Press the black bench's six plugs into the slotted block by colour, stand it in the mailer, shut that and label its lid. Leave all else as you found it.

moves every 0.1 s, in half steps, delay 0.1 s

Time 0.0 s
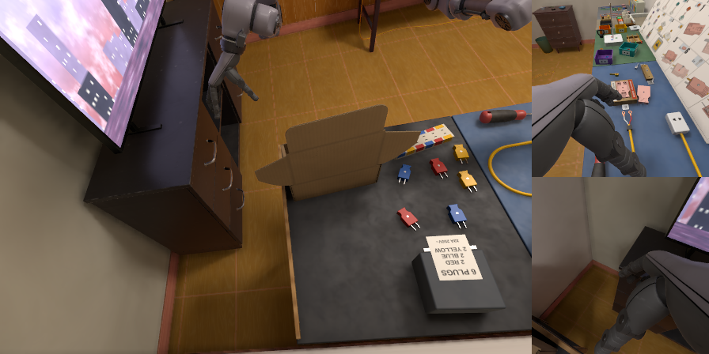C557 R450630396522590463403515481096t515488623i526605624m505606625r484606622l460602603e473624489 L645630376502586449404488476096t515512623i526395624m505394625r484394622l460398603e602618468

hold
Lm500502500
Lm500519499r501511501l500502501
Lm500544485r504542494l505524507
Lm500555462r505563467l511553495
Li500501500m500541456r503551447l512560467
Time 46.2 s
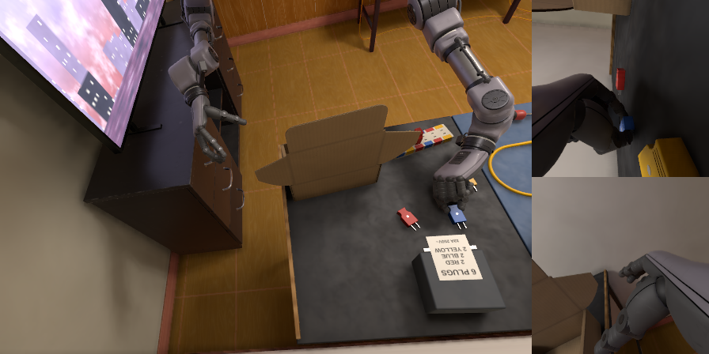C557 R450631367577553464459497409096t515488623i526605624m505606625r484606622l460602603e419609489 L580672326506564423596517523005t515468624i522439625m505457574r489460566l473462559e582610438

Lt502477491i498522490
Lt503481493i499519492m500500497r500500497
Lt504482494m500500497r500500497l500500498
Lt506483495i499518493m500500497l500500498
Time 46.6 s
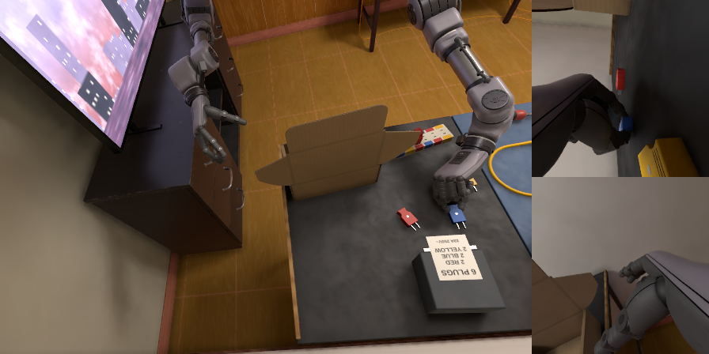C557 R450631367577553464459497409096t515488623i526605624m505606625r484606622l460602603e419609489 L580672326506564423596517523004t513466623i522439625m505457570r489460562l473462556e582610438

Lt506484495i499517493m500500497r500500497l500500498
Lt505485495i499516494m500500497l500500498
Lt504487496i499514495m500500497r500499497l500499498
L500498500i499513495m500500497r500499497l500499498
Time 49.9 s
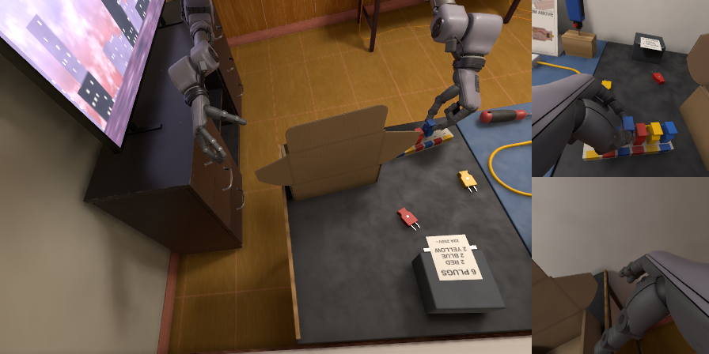C557 R450631367577553464459497409096t515488623i526605624m505606625r484606622l460602603e419609489 L580656380438577484459486590006t515468624i522439625m505455563r488457556l472460551e595606492

L500506500
L500510500
L500512500
L500510502
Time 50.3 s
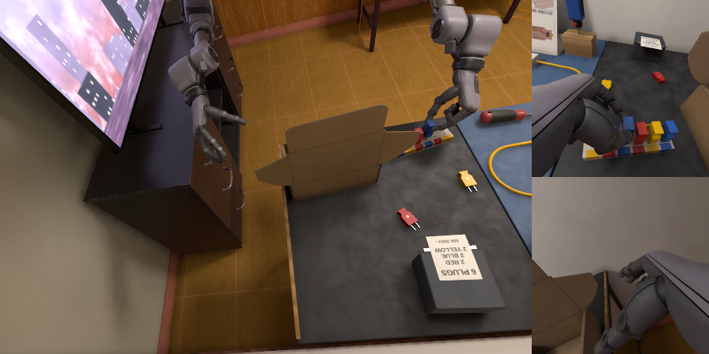C557 R450631367577553464459497409096t515488623i526605624m505606625r484606622l460602603e419609489 L580658380438577484459486590006t515468624i522439625m505455563r488457556l472460551e593606492

L500506500
L502504500500498500500
hold
hold
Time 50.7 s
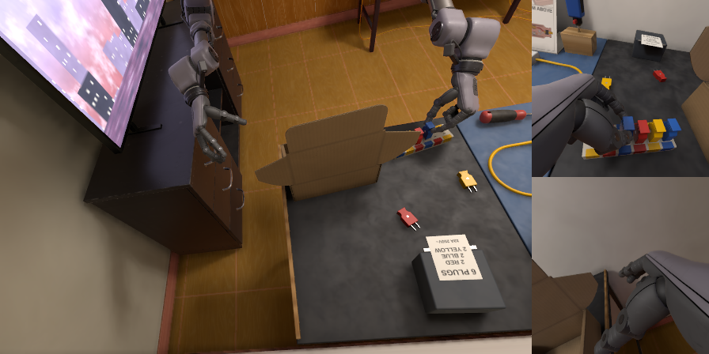C557 R450631367577553464459497409096t515488623i526605624m505606625r484606622l460602603e419609489 L580659380438577483458486590006t515468624i522439625m505455563r488457556l472460551e593606492

hold
L498502500
L498506502500502500500
L498510502498502500500
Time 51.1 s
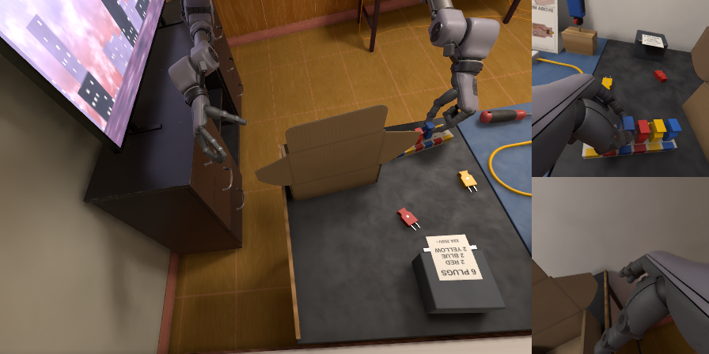C557 R450631367577553464459497409096t515488623i526605624m505606625r484606622l460602603e419609489 L580659380438577483459486590006t515468624i522440625m505455563r488457556l472460551e593607492

L500514502
L498518504498502498500t503485495i499514495
L498518504498502498500
L498520504498502498500t502485495
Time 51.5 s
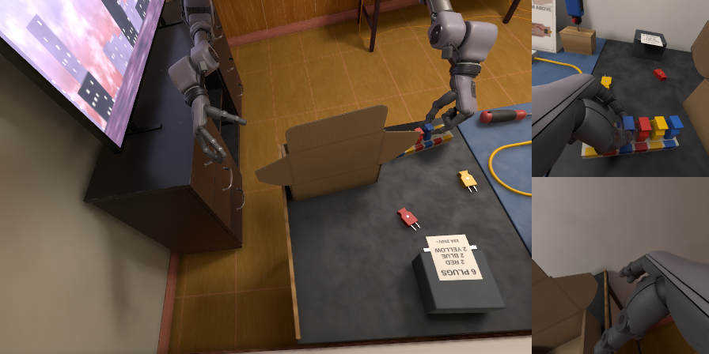C557 R450631367577553464459497409096t515488623i526605624m505606625r484606622l460602603e419609489 L580662381438577482460488591006t516468624i522440625m505455563r488457556l472460551e592607492

L496520506498502500500t502484495
L496520506
L496520506500502500500t502483495i499515495
Lt501482494i499515494
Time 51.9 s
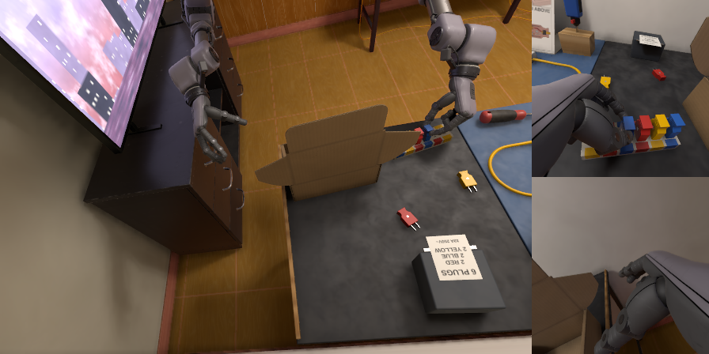C557 R450631367577553464459497409096t515488623i526605624m505606625r484606622l460602603e419609489 L580662380438576481461491592006t516469624i522441625m505455563r488457556l472460551e592607492

Lt501481494i499516494
hold
L496520508
Lt500486496i499512496
Lt500495499i500504499
L496518506t500501500i500499500
L496516506506498498500
L494512506t500501500i500498500
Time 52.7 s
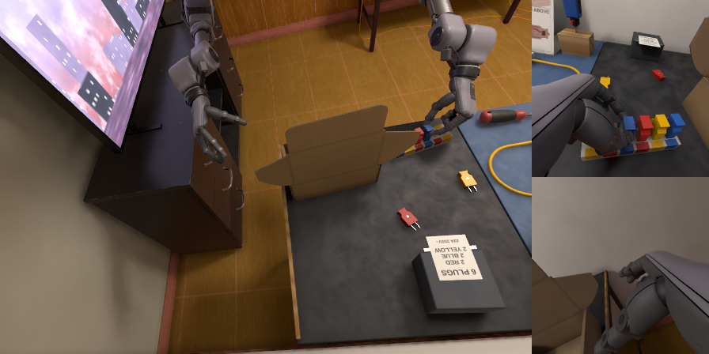C557 R450631367577553464459497409096t515488623i526605624m505606625r484606622l460602603e419609489 L580663380438576481461491592008t517471624i522441624m505455563r488457556l472460551e592607492

L496508504506498500500
L496504504506498502500t499502500i500496501
L496498502t499506500i501492501m500501503r500501503l500501502
L498492500504498500500t499506500i501490501m500501507r500503506l501502505
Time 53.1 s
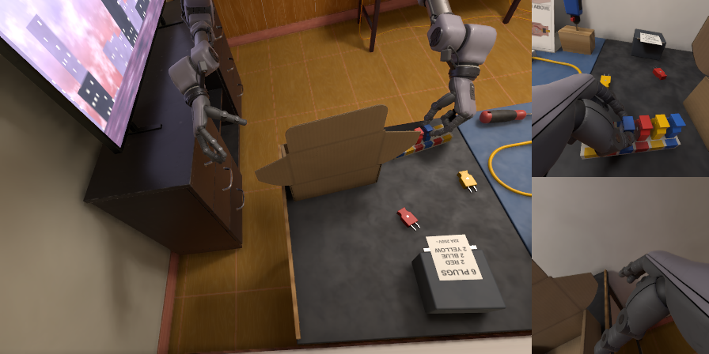C557 R450631367577553464459497409096t515488623i526605624m505606625r484606622l460602603e419609489 L580662380438576483460487591012t516473624i522437625m505456564r488457556l472460551e591607491

L498484496t499503500i501491501m500502507r500503507l501502506
L498478492500504498500i500497501m500500506r500502506l500501505
L494472482498516494500i500501500m500500505r500500504l500500504
L488472472496526488500r500500503
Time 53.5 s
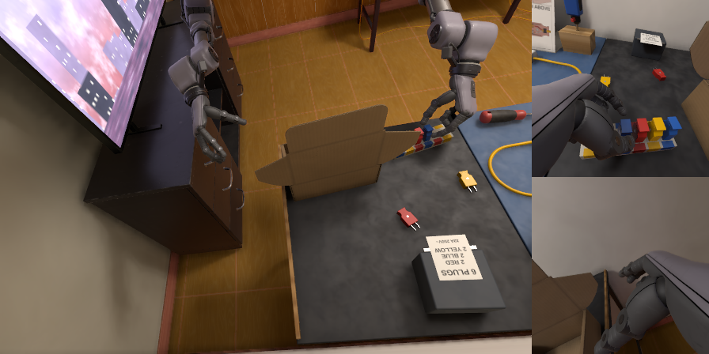C557 R450630367577553464459497409096t515488623i526605624m505606625r484606622l460602603e419609489 L579659379438577485461487591019t515477624i523429626m505457571r489460563l473462557e593607490

L481474452492538484500
L473478436490548480500
L467486420490554478500
L463494410490556478500
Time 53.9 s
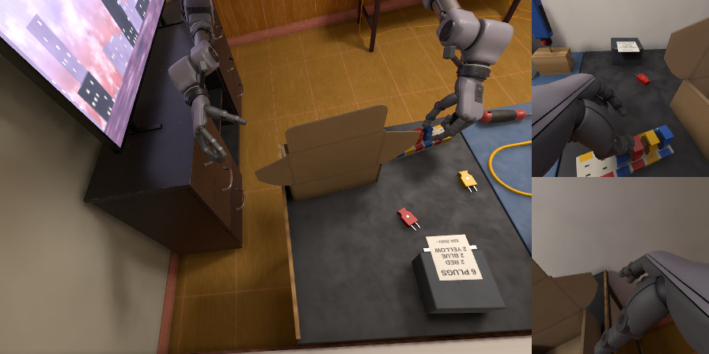C557 R450631367577553464459497409096t515488623i526605624m505606625r484606622l460602603e419609489 L575654369446584497488496599018t515477624i522431625m505457574r489460566l473462559e589612473

L457502403490556478500
L455508399490556478500
L451514397490556478500
L453518401490554476500
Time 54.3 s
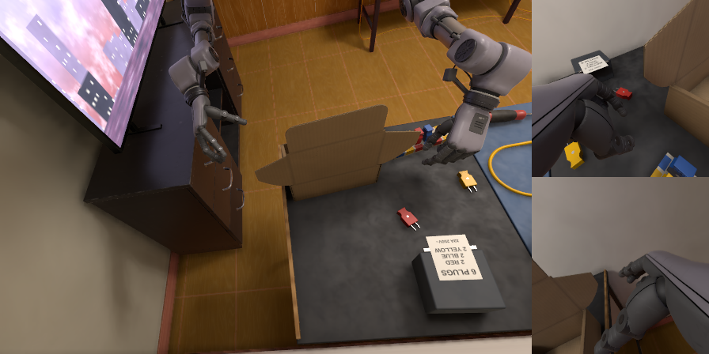C557 R450631367577553464459497409096t515488623i526605624m505606625r484606622l460602603e419609489 L566656347463592512532501595018t515477624i522431625m505457574r489460566l473462559e576614443

L455524407488556476500
L459526415488556476500
L465524430490550478500
L473522448492542482500
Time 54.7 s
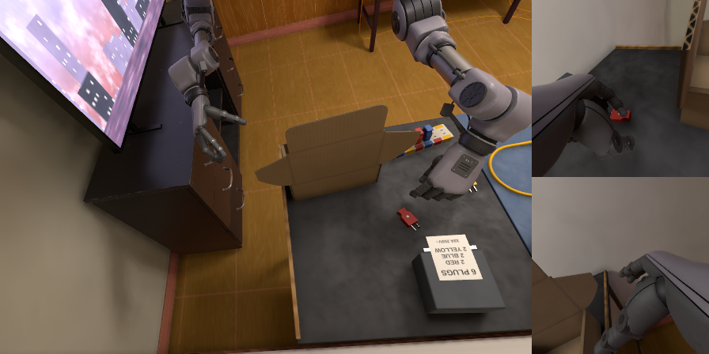C557 R450631367577553464459497409096t515488623i526605624m505606625r484606622l460602603e419609489 L559661331481597515563500578018t515477624i522431625m505457574r489460566l473462559e566603416

L482518468494530486500
L490512482496520490500
L496508494
hold
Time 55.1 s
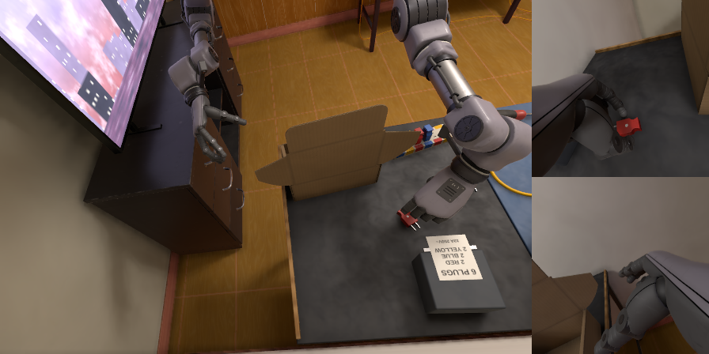C557 R450631367577553464459497409096t515488623i526605624m505606625r484606622l460602603e419609489 L556664325493599514577496564018t515477624i522431625m505457574r489460566l473462559e563596407

L500502502498500500500
hold
hold
L500504498
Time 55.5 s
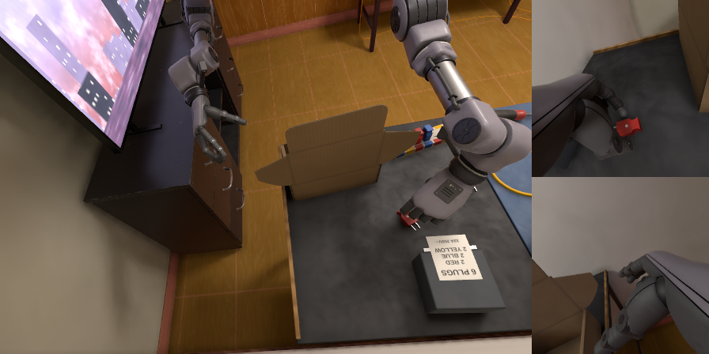C557 R450631367577553464459497409096t515488623i526605624m505606625r484606622l460602603e419609489 L556664325493599514577497564018t515477624i522431625m505457574r489460566l473462559e563596407

L496512500
L492522500
L488528500
L486530500
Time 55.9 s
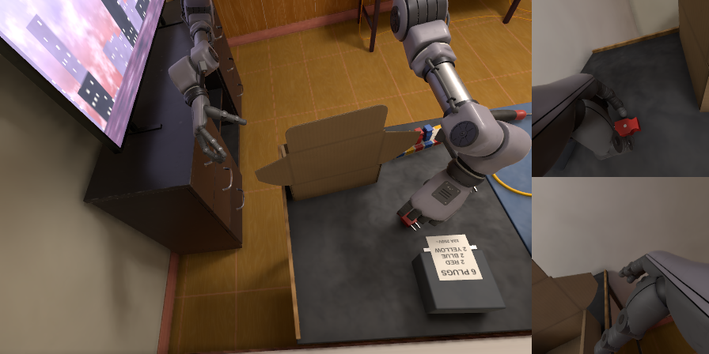C557 R450631367577553464459497409096t515488623i526605624m505606625r484606622l460602603e419609489 L555667325493599514577497564018t515477624i522431625m505457574r489460566l473462559e562595406

L488528498
L490522498
L494512500
L498504500
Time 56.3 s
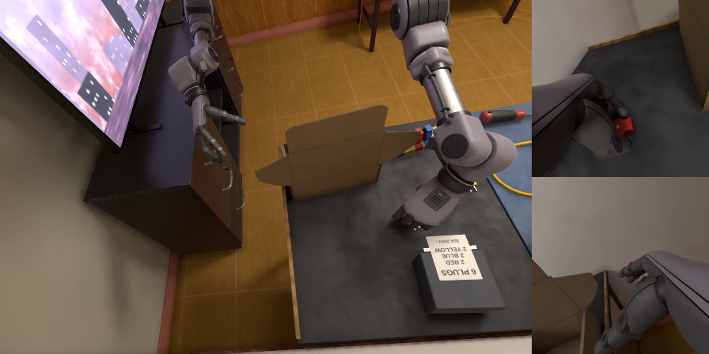C557 R450631367577553464459497409096t515488623i526605624m505606625r484606622l460602603e419609489 L552672325493599514577497564018t515477624i522431625m505457574r489460566l473462559e561592403

L500502500
hold
hold
Lt500499500
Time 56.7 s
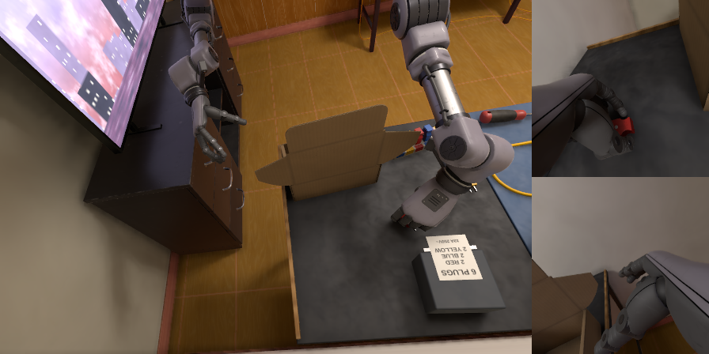C557 R450631367577553464459497409096t515488623i526605624m505606625r484606622l460602603e419609489 L552673325493599514577497564017t515476624i522431625m505457574r489460566l473462559e561592403

Lt500495500i500504500
Li499507500
Lt500496500i500504500
Lt500496500i500504500
Lt500496500i500504500
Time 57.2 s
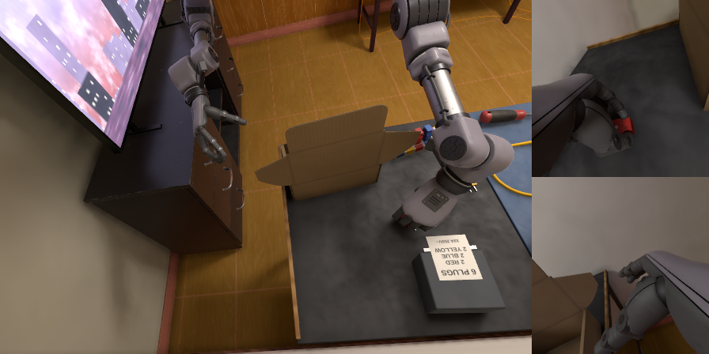C557 R450631367577553464459497409096t515488623i526605624m505606625r484606622l460602603e419609489 L552673325493599514577497564009t515470624i522437625m505457574r489460566l473462559e561592403

Lt500496500
Lt500491497i499509497m500500499r500500499l500500499
Lt502482494i499518493m500500497r500500497l500500497
Lt502480493i498519492
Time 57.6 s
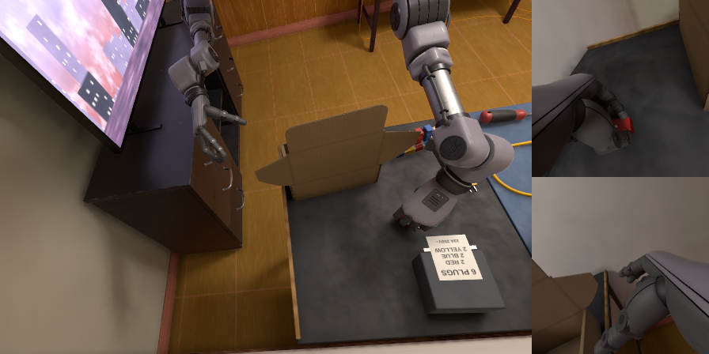C557 R450631367577553464459497409096t515488623i526605624m505606625r484606622l460602603e419609489 L552673325493599514577497564005t514468624i522439625m505457573r489460565l473462558e561592403

Lt503484495i499515494m500500497r500500497
Lt503492498i499508497m500500497r500500497l500500498
Lt504493498m500500497l500500498
Li500507498m500500497r500500497l500500498
